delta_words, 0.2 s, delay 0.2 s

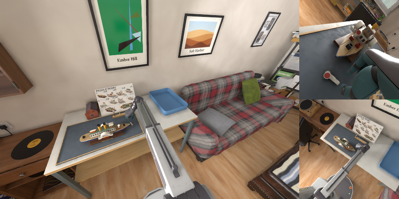R -195 751 699, -6 100 8, -82 0 -58, 7, tips 15 29 122, 15 66 123, 6 36 87, -8 31 78, -18 32 70. Base. Camera 812, 0 58 81, 100 0 0

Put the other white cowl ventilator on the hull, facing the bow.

R right 11 down 21 near 15 open 1t500500500i500500500m500500500r500500499l500500501 B500500500
